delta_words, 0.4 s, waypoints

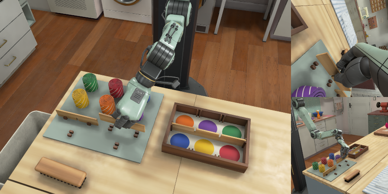R -100 718 506, -48 87 14, -29 -1 -96, 0, tips 19 48 148, 29 66 150, 7 65 150, -13 49 71. Camera 801, -2 76 65, 100 3 0

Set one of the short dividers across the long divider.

R right 39 up 51 near 4 ccw 10 open 1t506535483i497483492m500483491r499502497
